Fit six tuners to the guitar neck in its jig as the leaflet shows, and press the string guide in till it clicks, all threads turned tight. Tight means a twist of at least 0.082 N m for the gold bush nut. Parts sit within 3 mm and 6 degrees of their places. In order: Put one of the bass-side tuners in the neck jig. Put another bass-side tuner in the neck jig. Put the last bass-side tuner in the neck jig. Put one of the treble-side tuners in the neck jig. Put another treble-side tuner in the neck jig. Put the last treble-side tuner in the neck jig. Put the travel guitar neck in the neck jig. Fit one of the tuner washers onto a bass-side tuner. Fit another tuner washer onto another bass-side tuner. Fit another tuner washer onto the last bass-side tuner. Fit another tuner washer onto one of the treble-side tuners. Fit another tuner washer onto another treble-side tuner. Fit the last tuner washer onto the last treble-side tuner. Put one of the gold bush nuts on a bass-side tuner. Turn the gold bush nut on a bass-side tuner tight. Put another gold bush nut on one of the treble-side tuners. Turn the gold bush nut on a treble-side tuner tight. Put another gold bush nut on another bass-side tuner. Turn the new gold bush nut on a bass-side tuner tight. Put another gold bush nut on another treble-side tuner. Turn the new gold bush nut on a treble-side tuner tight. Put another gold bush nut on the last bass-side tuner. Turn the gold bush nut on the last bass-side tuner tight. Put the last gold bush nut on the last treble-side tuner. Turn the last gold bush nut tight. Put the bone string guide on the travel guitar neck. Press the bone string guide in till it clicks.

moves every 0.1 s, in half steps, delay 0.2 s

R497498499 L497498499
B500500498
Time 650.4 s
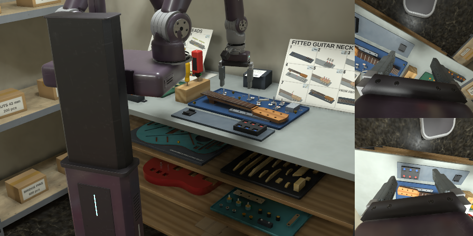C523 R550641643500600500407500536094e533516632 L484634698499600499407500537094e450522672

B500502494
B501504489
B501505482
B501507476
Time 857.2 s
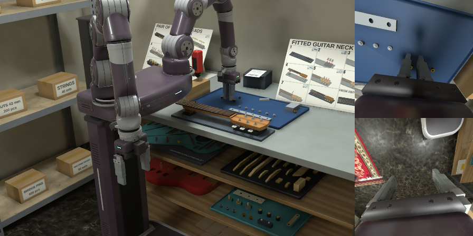C523 R459677545500600499563500578094e452553566 L555688731500600501425499566019e541563718

L523508472
L511514487
L503516493
L501518497
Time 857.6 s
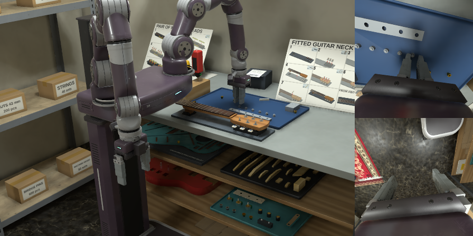C523 R459677545500600500563500578094e452553566 L562689722500600501425499566019e546565713

L500518500
L500510500
L500502500
hold
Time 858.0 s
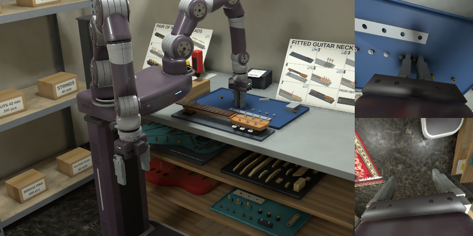C523 R459677545500600500563500578094e452553566 L563694722500600500425500566019e548568714

L498498501500500500488
hold
hold
hold
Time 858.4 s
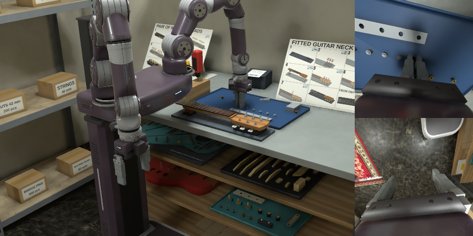C523 R459677545500600500563500578094e452553566 L563694722500600500425500566010e548568714

L498498501500500500496
hold
hold
L506498494
L512498488
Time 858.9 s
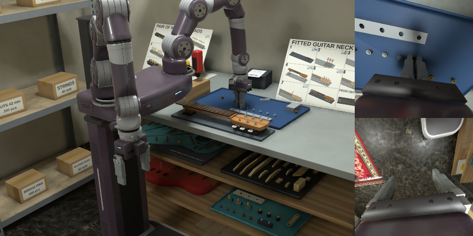C523 R459677545500600500563500578094e452553566 L563694722500600500425500566011e548568714

L514498485
L516498484
L517498485
L517498485
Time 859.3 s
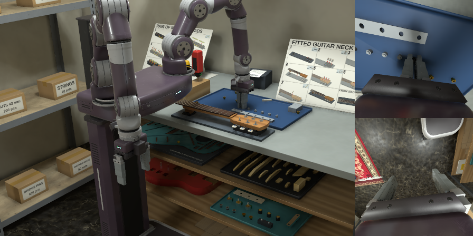C523 R459677545500600500563500578094e452553566 L566694719500600500425499566011e550569712

L517498485
L517498485
L514498485
L511498487499500498500
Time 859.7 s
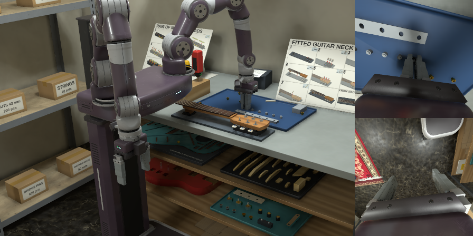C523 R459677545500600500563500578094e452553566 L569694716500600501425499566011e552569709

L508498493
L503498498499500498510
L500498500500500500508
L497498499500500500500
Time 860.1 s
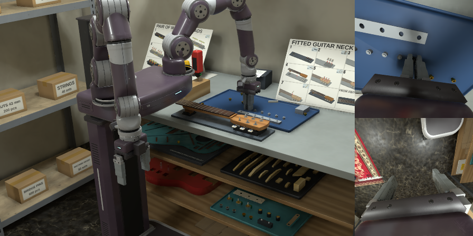C523 R459677545500600500563500578094e452553566 L571694714500600500425500566021e552569708

hold
hold
hold
L495478503
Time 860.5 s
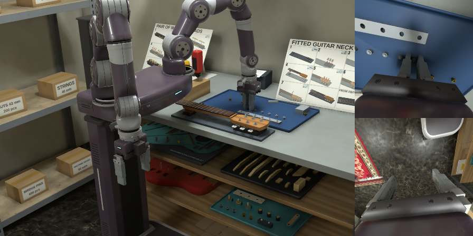C523 R459677545500600500563500578094e452553566 L571694714500600500425500566019e552569707

L488458512
L469464535
L447482559
L431494576
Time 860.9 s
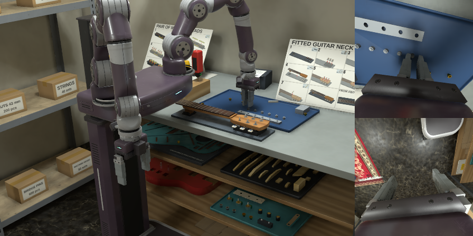C523 R460677545500600500563500578094e452553566 L568688718500600500425500566019e548564709

L425498584
L424498587
L421500587
L420500585
